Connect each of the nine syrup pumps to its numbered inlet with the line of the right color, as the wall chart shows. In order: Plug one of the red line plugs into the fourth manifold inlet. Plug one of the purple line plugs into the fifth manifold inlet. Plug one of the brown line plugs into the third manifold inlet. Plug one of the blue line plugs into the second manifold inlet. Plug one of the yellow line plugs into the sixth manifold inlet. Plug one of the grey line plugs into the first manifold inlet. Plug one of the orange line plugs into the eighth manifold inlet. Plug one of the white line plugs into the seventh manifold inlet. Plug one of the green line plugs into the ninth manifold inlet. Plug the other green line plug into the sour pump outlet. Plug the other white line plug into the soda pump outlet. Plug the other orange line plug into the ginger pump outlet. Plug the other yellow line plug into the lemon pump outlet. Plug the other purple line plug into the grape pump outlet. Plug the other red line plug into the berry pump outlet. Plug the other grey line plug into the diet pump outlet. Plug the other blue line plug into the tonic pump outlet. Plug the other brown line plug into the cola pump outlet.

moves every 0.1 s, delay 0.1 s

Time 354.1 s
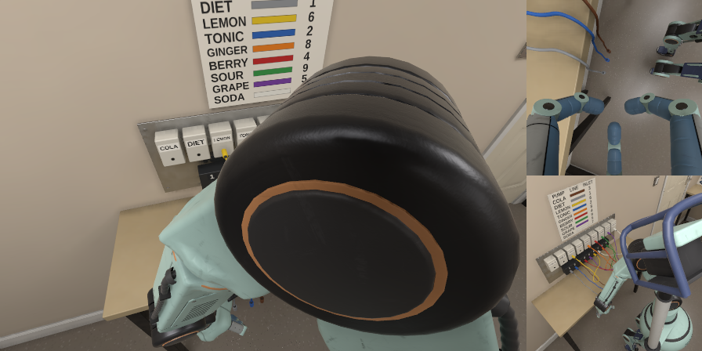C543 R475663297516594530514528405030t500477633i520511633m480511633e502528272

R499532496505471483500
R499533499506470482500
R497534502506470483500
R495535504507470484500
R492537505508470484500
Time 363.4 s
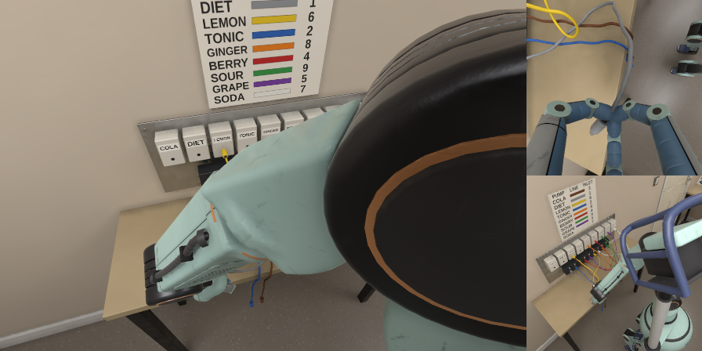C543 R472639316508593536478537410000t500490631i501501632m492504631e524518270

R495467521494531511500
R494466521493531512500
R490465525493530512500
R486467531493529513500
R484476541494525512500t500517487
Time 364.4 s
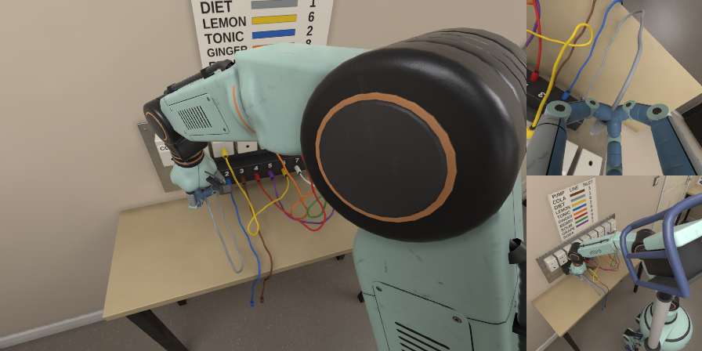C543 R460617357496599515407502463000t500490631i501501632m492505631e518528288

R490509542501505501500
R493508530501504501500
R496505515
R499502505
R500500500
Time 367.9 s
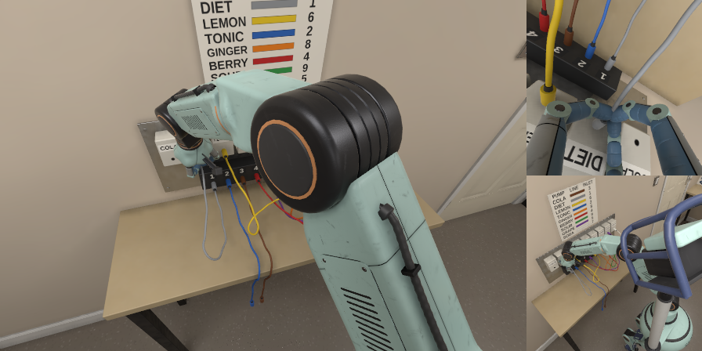C543 R452621386489590542405502470000t500490631i501501632m492504631e512536297

hold
R499499503t500515489i479488477m520489480
R500499498t500504496i494496490m508495491
R501499498t500492500i512507499m494504499
R501498498t500487502i519511501m488507501
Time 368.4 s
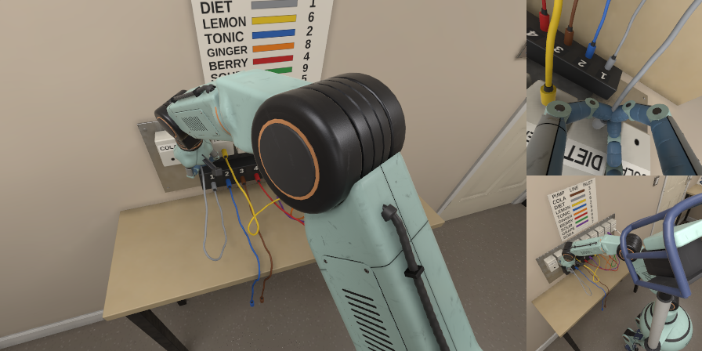C544 R453621385488590543405502470000t500489631i501501631m492505631e513535295

R502494495t500487503i521511502
R503490489500499500500i516507502
R505489479500497499500t500498500i505502501
R508490467500494497500t500501500
R510491453499492495500i498499500
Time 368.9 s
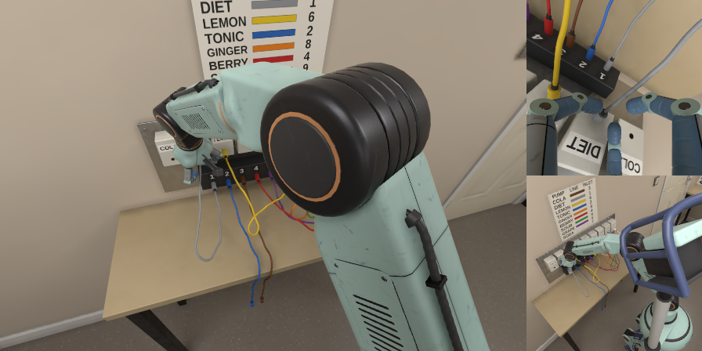C543 R454617378488590543406503467032t500476633i522512633m480511632e517528289

R511492442498490494500t500501500
R510494437496490493500
R509497436495489492500
R508503437494488490500
R507511437494485488500
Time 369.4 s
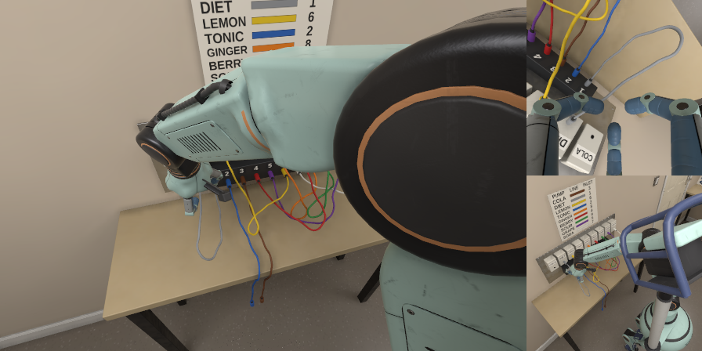C543 R459614346491593537415512449030t500477633i520512633m480512632e527518273

R505522441495481486500
R504532445496477484500
R502539450498474483500
R502543454499472483500
R503544457499471483500
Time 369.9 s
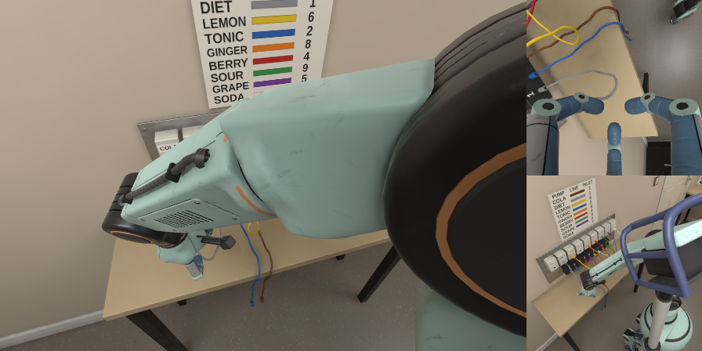C543 R462629315505595531448529419030t500477633i520512633m480512632e522518269

R505544461500470483500
R506543467500471482500
R507545472501471480500
R507545480502473480500
R508546485502473478500
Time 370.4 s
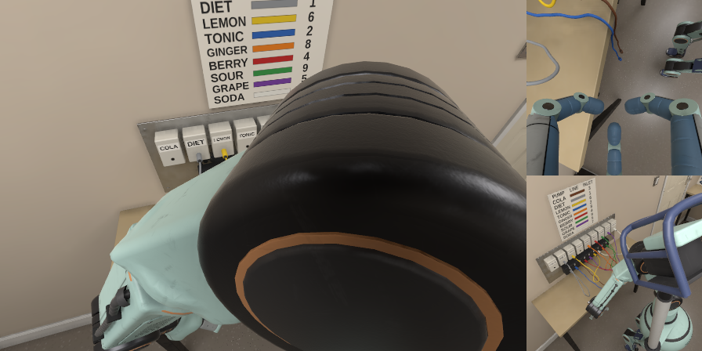C543 R465654297519590539510538408030t500477633i520512633m480512632e501528268

R507546491503474477500
R506547496505476477500
R507549500506477476500
R506550503507477476500
R505554505507476476500
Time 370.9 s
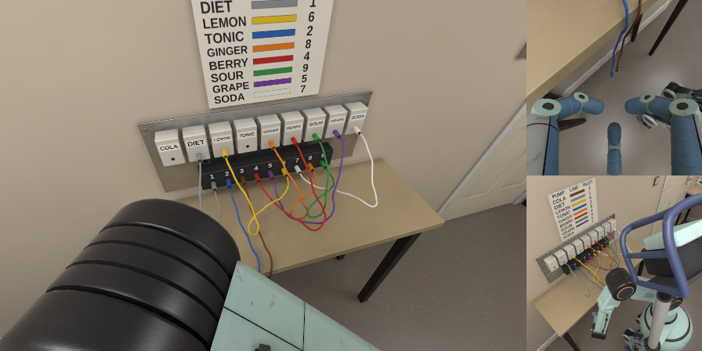C543 R470680295534574558565526429030t500477633i520512633m480512632e472554264

R503557507508477477500
R501560510509479478500
R499563513510481480500
R499564517511484483500
R499563520513487485500
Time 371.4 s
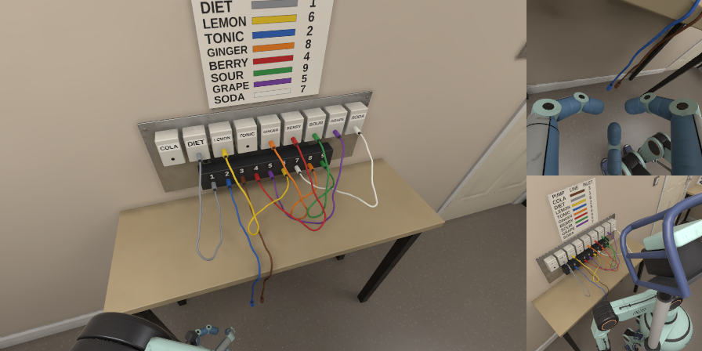C543 R471712301534547582592500462030t500477633i520512633m480512632e457601260

R503561523514491488500
R508560524515495490500
R517554523517498493500
R526548520518500495500
R527534514515501498500
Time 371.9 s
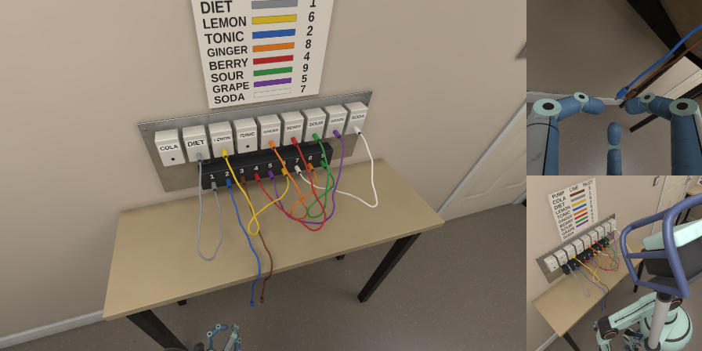C543 R477742313532515593594489469030t500477633i520512633m480512632e470651262

R524521508511501500500
R513510504506500501500
hold
hold
hold
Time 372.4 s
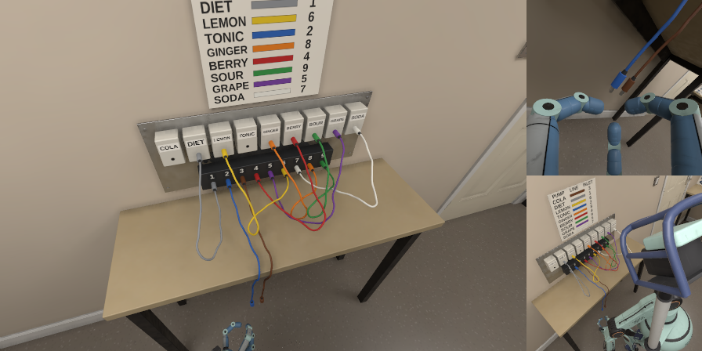C543 R485750316534501594594492466030t500477633i520512633m480512632e478663262

hold
R502493504
R504485510
R506478516
R508476520
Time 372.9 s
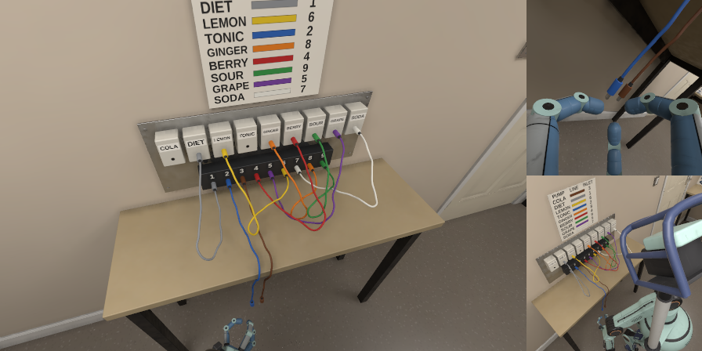C543 R486744320533502594594492467030t500477633i520512633m480512632e475656268

R510482525501500501500
R511489529
R509494526
R506497519500499500500
R503499510
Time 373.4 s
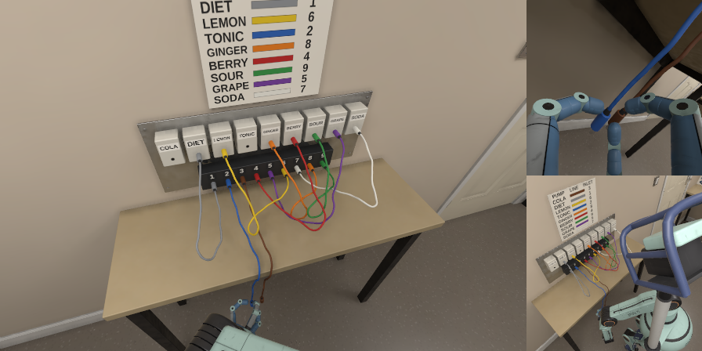C543 R491738333533502594594493467030t500477633i520512633m480512632e476650281

hold
hold
hold
R500500500500501500500t500505500i496498500m504498500
hold
Ri496498500m504498500
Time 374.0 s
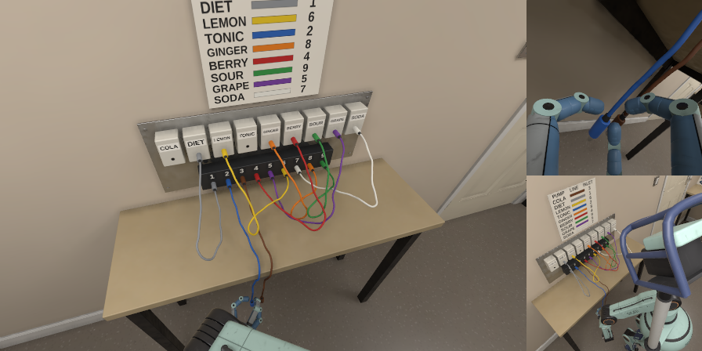C543 R491738334533502594594493467026t500480633i519511633m482511632e476650281

Rt500504500i496497500m504498500
Ri496497500m504498500
Rt500504500i496497500m504497500
Rt500504500i495498500m504497500
Rt500499500i495498500m499500500
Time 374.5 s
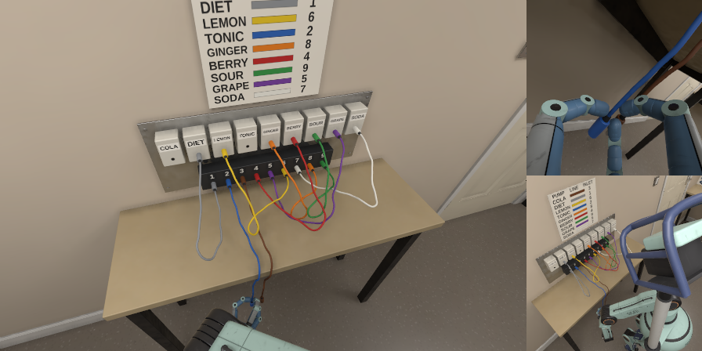C543 R491738334533502594594493467015t500485633i513507633m487508633e476650281

Ri495497499
Ri495497499
Rt500500499i495497499
Ri496497500
Ri496497500
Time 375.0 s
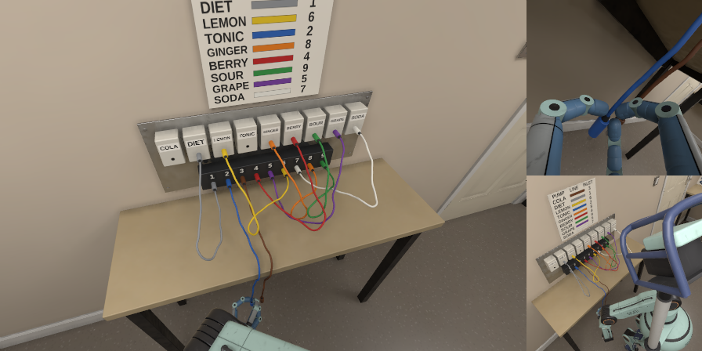C543 R491738334533502594594493467012t500483633i507504633m486509633e476650281

Ri495497500
R499496499i495497499
R498492496t500502499i498499498m501499499
R497486492t500510495i490494490m511494493
R497483491t500517489i482489480m519488484
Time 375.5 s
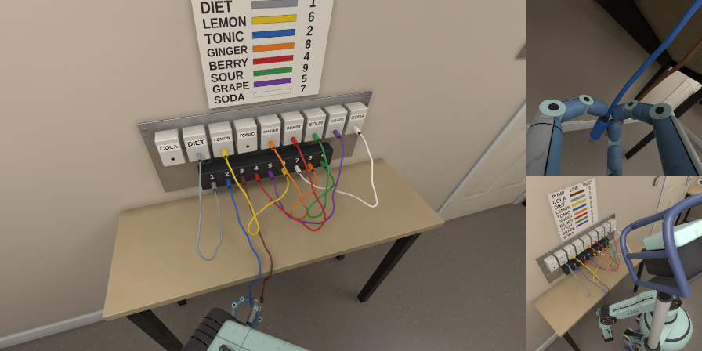C543 R491736332533502594594493467009t500483633i504503633m486508632e474647280

R498488494t500518487i479487477m520488482
Rt500518487i478486476m519488483
Rt500517488
Rt500517488m518488482
Rt500518487i477486475m519488480
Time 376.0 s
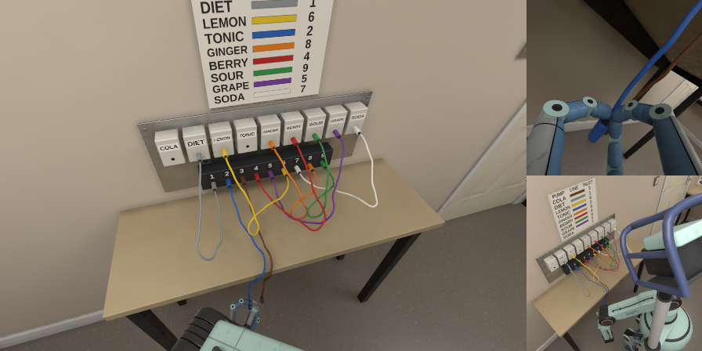C543 R490732330533502594594493467001t500488631i502502631m492506630e472644280

hold
hold
hold
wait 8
R495494487496500499500
R488486474493500499500
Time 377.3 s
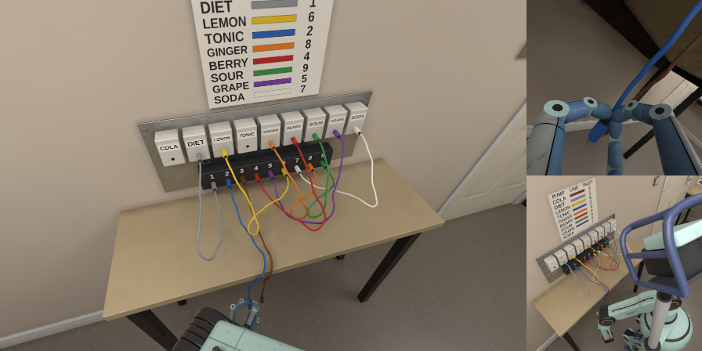C543 R490732330533502594594493467001t500488631i502503631m492506630e470642278

R483474467488499500500
R481464466483499501500
R485454470479500503500
R492448476478502505500
R498442482479507509500
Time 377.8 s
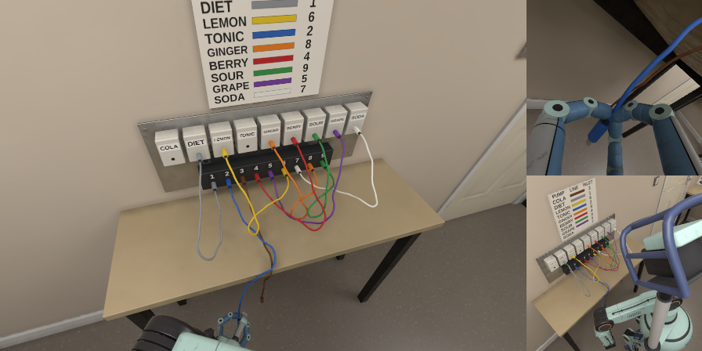C543 R482715313530530590595487472000t500488631i502502631m492506630e459604268

R502440487482513513500
R503440491484519518500
R502443493486522520500
R500445494487523522500t500518487
R499449495489524524500
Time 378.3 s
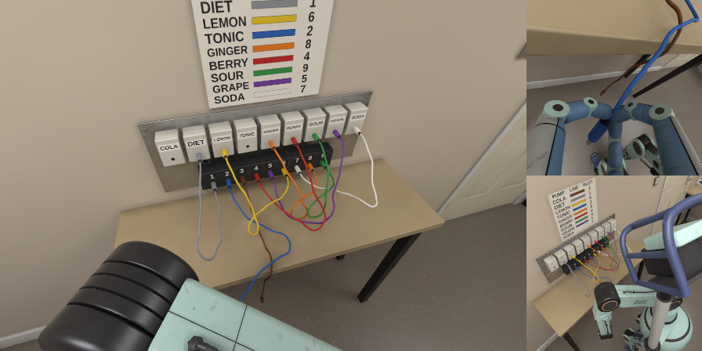C543 R482684306536565566586504449000t500488631i502502631m492506630e476553272

R498451499491525524500i476485475
R498453502493526523500m520487479
R499455507495527523500
R501457512497528522500t500518486i476485474
R503460517498529519500
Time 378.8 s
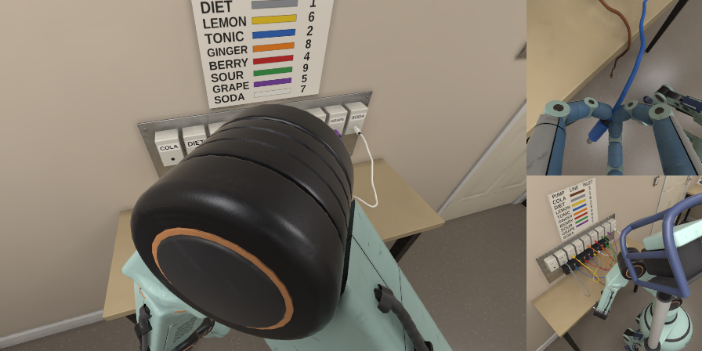C543 R481659307526587541545526415000t500489631i502502631m493506631e507526273

R505460521499530517500
R507462524499531515500
R510464526499532513500
R512465527498533512500
R512465528497533511500
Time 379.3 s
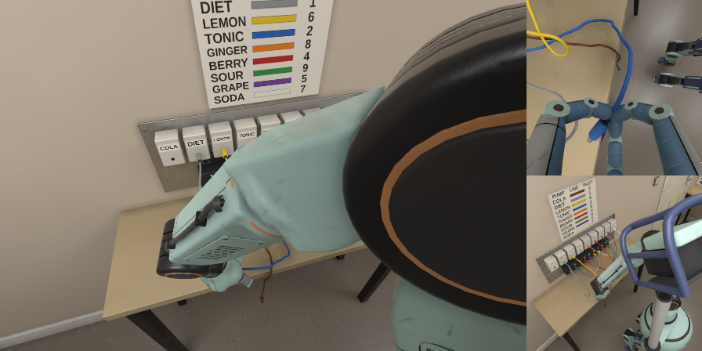C543 R484638319518595526482529406000t500489631i503502631m493506631e528517271

R512465529497532511500
R512465532497532512500
R511466537497531513500
R510470542497529512500
R510482549497525510500
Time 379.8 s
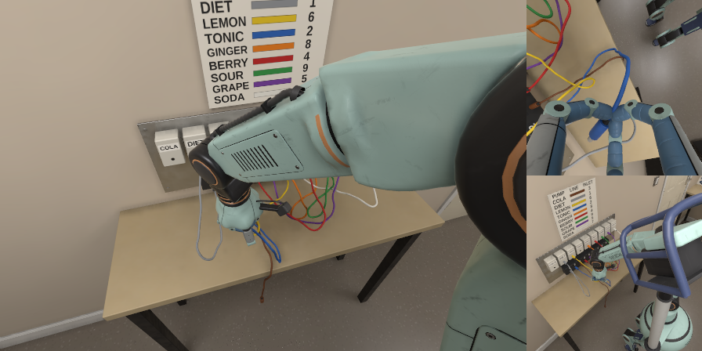C543 R490619337505599512427512433000t500490631i503502631m493506631e536515271

R509495554498521507500
R509503556499516504500
R507508557500513503500t500517487
R502511557501509502500
R496512555501507501500
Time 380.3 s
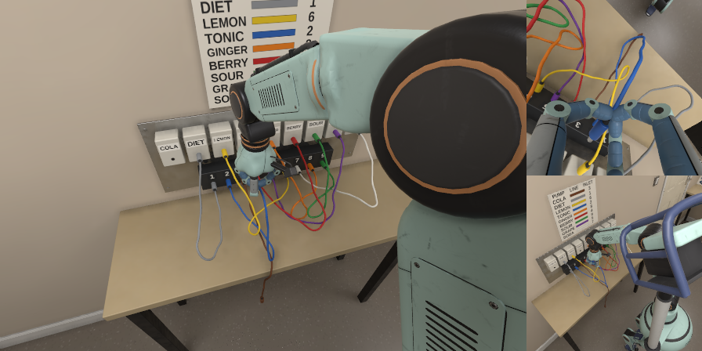C543 R495618366497600508408501461000t500490630i503502631m493506631e531525291

R493510543
R493508530501501500500
R495505515
R498502504501500500500
R499500500
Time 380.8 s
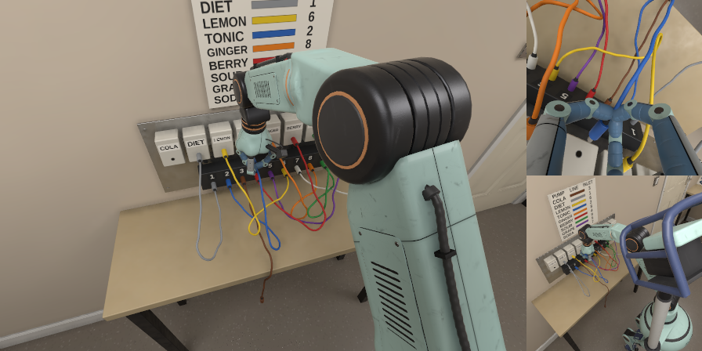C543 R493623383497600508406500466000t500490630i503502631m493506631e527534302

hold
hold
R498496507
R497492515
R496494516
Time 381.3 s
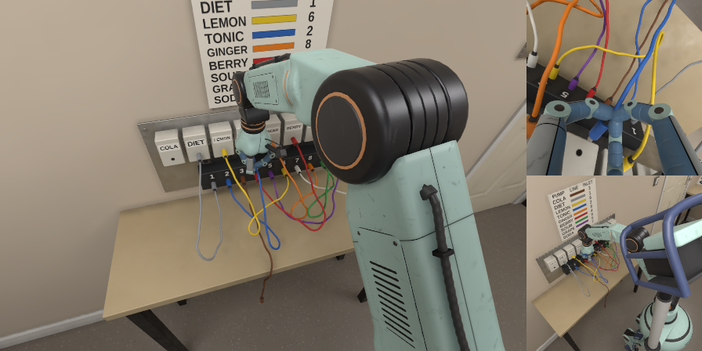C543 R492621386497600509406500466000t500490630i503502631m493506631e526535304

R496500512
R497501509
R497502507
R498502505
R498502504
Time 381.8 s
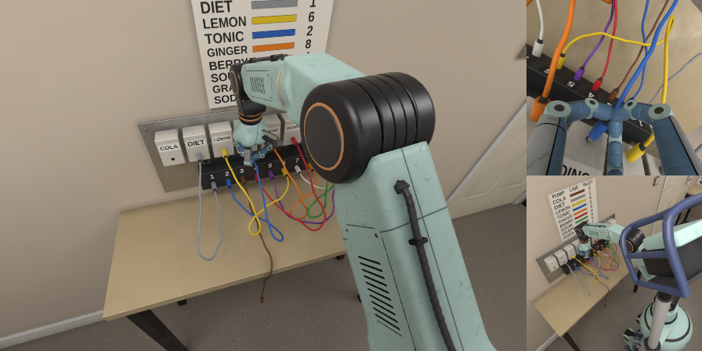C543 R490621391497600509406500466000t500490630i503502631m493506631e524539307

R499500504
R499499504501500500500
R499498504504500501500
R498498504507500502500
hold
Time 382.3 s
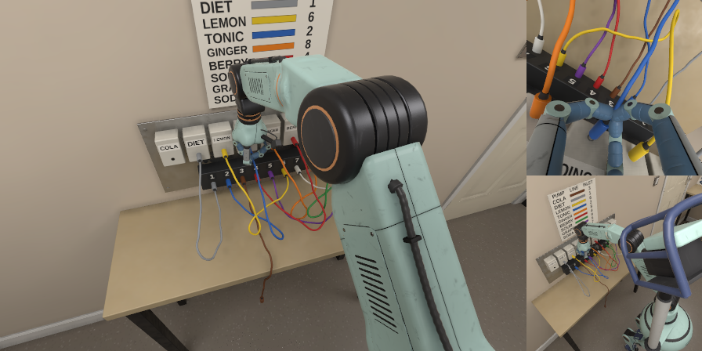C543 R490621393496599512406501466000t500490630i503502631m493506631e525538307

R499499501502500501500
hold
hold
hold
R499500503508500502500
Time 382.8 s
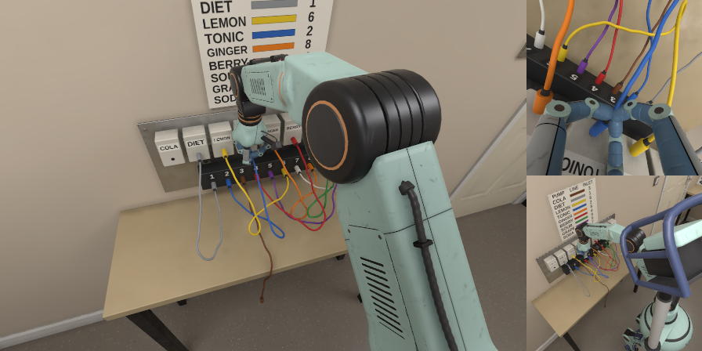C543 R489621393495599515406501466000t500490630i503502631m493506631e525537306

R499501505516500504500
R498500505519500505500
R498500507518499505500
R498500508512499503500
R497499509i477486475m518487479
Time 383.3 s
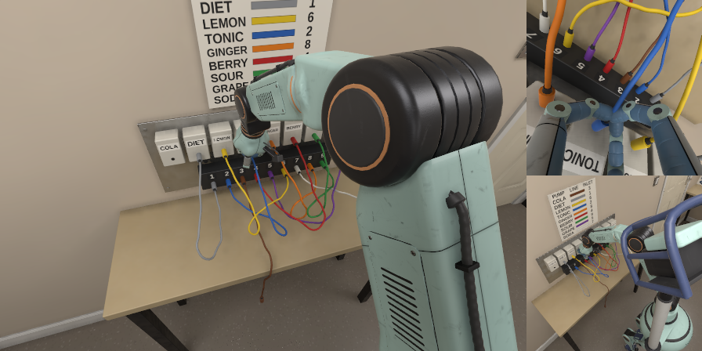C543 R489621396488590542406503466000t500490630i500501630m495506630e528529297

R497500508t500515489i479487477m517488481
R497499508t500513492i481489482m514489485
Rt500511493i484490485m512491488
Rt500509495i487492488m509492491
Rt500507497i489494492m506493494
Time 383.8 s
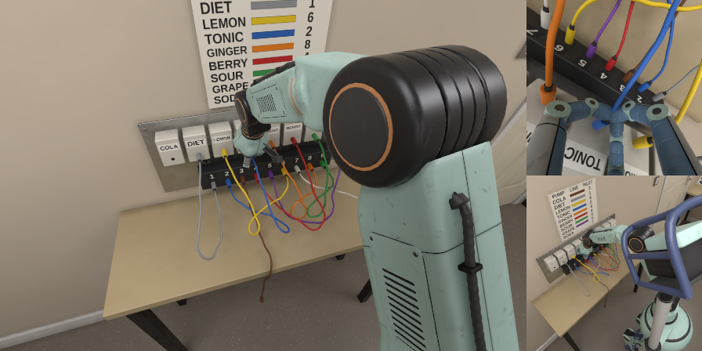C543 R489621396488590542406503467000t500490631i500500631m494507631e528529298

Rt500504498i493496495m503495496
Rt500502500i495497498m501496499
Rt500503499i495497496m502495497
Rt500504499i494496496m503495497
Rt500505498i493496495m504494496
Ri493496494m505494496
R498500505t500503499i496498496m503495497
R500500500t500496500i507504499m496499499
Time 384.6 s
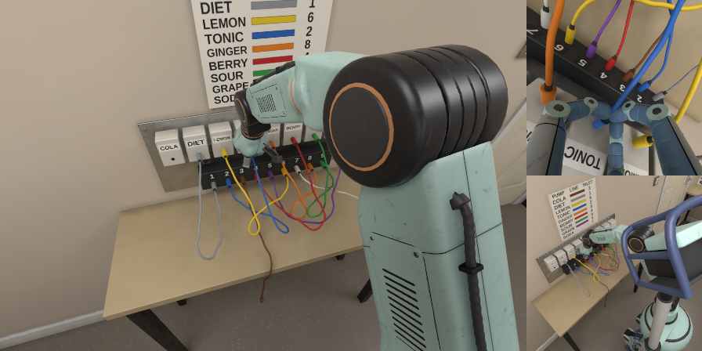C543 R489621396488590542406503467000t500489631i500500632m492508631e528529297

R500501498t500490501i517510501m490503501
Rt500490501i519510500m489503501
R502497496499500500500t500491502i518508501
R503491493t500496501i508504501m496502501
R505488483500499500500t500499500
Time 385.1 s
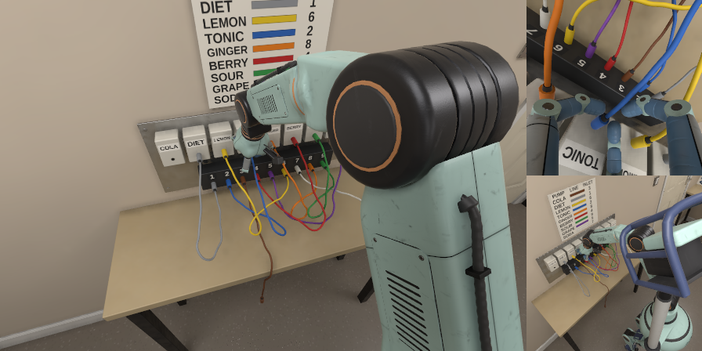C543 R489620394488590542406503467029t500477633i519512632m481511632e529527294

R507489470500497499500i499499500
R507490455500495497500i499499500
R504492442498492495500
R498494436496489494500
R493496435495488493500
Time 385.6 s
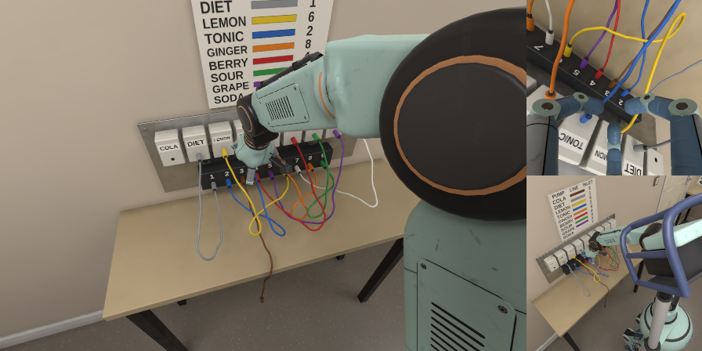C543 R492615372489591540410507457030t500477633i520511633m480511633e536517276

R490501436494488491500
R490506436493488490500
R489516440494485488500
R486526442495482486500
R485534447496479485500
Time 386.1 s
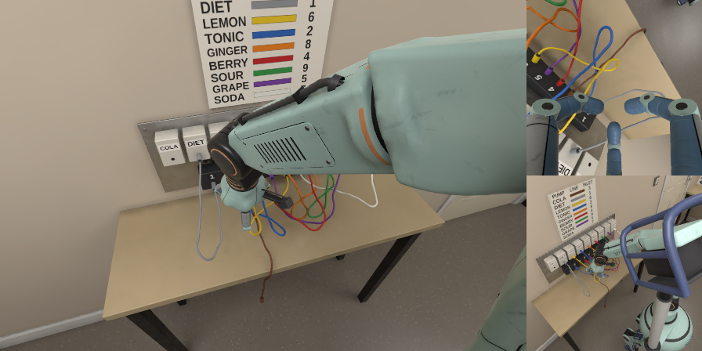C543 R486619337497595530426518435030t500477633i520511633m480511633e539513265

R484539450498477484500
R484543451499474484500
R485544452500472484500
R488546456500473484500
R491550459501472481500
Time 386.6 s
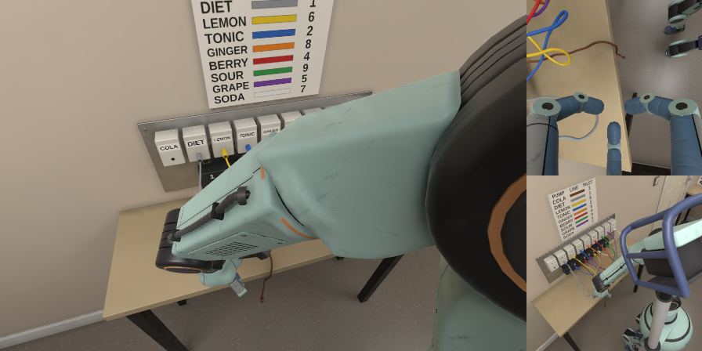C543 R478641310513594532471534410030t500477633i520511633m480511633e522518269

R494554467504473479500
R495557476507475478500
R497563485510478477500
R498564494513482478500
R499566501515484481500
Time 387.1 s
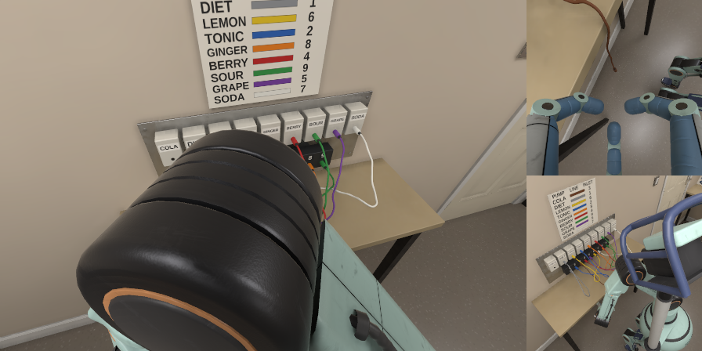C543 R476673297532579552530544415030t500477633i520511633m480511633e480545267

R500566505516486485500
R499566509517488490500
R496566513518490494500
R495565517519494499500
R496565521520497504500
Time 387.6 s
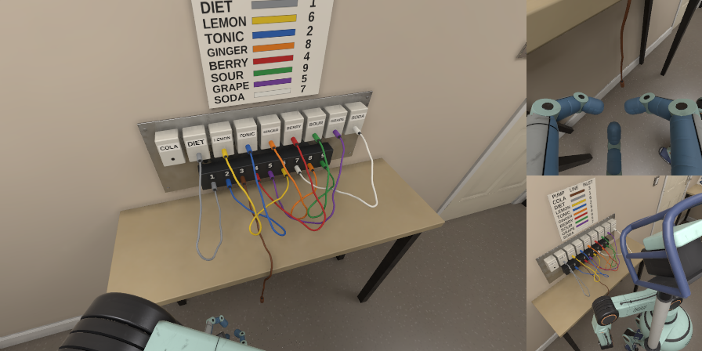C543 R476708302533550580557557441030t500477633i520511633m480511633e458596262

R500561525521499509500
R504561529522501512500
R512557530523503512500
R522550528523503510500
R526537521520502507500
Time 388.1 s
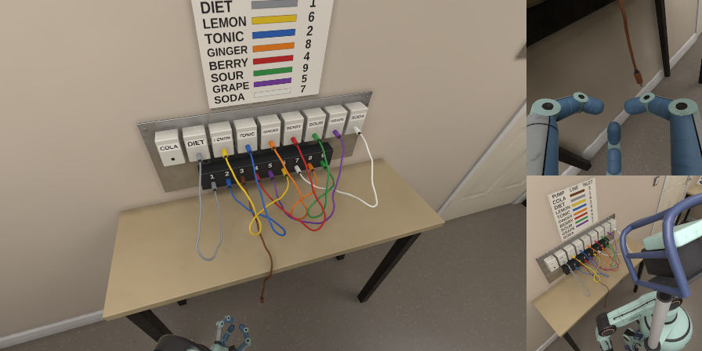C543 R479740316531518593546583469030t500477633i520511633m480511633e468646267

R526526514515502504500
R517514508509501502500
hold
hold
hold
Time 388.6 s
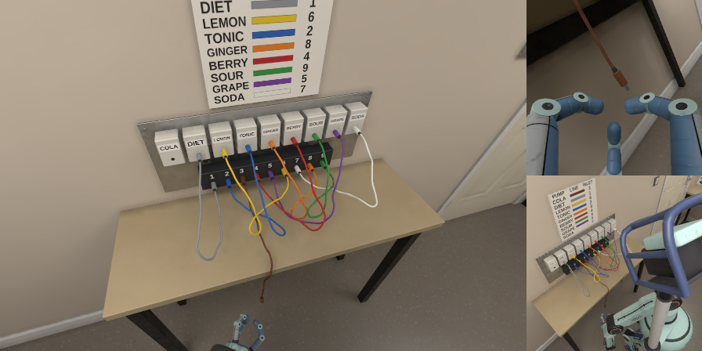C543 R488749321533501594541590485030t500477633i520511633m480511633e478662268

hold
hold
R505493504
R509486509
R513481514
